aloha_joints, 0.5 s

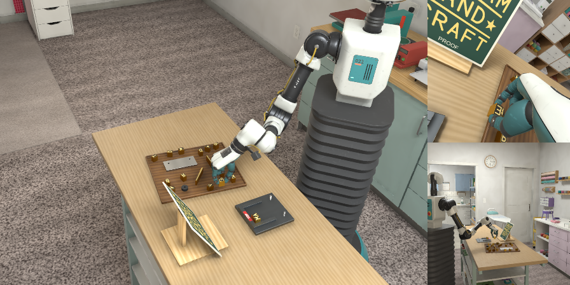R joints 15 17 98 -13 -90 53, 475 -415 83, 0 0 -100, 55 -83 0, 7, tips 15 32 124, 16 62 125, 7 45 62, -10 43 56, -22 41 51. Torso joints 433. Base. Camera 1664 -118 1204, -76 -21 -61, -30 95 4
[0.253, 0.299, 1.702, -0.231, -1.568, 0.921, 0.07, 0.015, 0.032, 0.124, 0.016, 0.062, 0.125, 0.007, 0.045, 0.062, -0.010, 0.043, 0.056, -0.022, 0.041, 0.051, 0.433, 0.000, 0.000, 0.000]

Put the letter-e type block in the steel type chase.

[0.253, 0.311, 1.694, -0.217, -1.561, 0.925, 0.00, 0.018, 0.059, 0.113, 0.020, 0.038, 0.115, 0.007, 0.045, 0.062, -0.010, 0.043, 0.056, -0.021, 0.041, 0.051, 0.433, -0.021, 0.035, 0.188]
